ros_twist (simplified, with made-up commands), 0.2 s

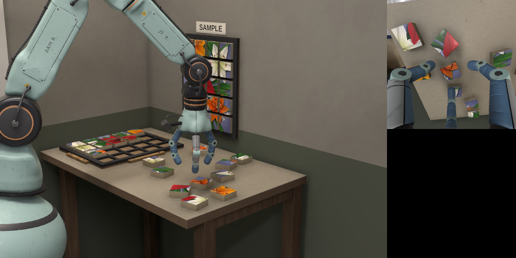R 366 -179 76, -1 3 -100, 59 81 2, 72, tips 0 -44 147, 38 22 147, -38 22 147. Base. Camera -568 -1231 542, 64 72 -26, 75 -67 -1

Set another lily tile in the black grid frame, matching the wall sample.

twist: {linear: {x: 0.032, y: -0.265, z: -0.033}, angular: {x: -0.05, y: -0.04, z: -0.25}}
gripper: {position: 0.073}
thumb: {thumb_x: 0.000, thumb_y: 0.000, thumb_z: 0.000}
index: {index_x: 0.000, index_y: 0.000, index_z: 0.000}
middle: {middle_x: 0.000, middle_y: 0.000, middle_z: 0.000}
cmd_vel: {linear: {x: 0.000, y: 0.000}, angular: {z: 0.00}}
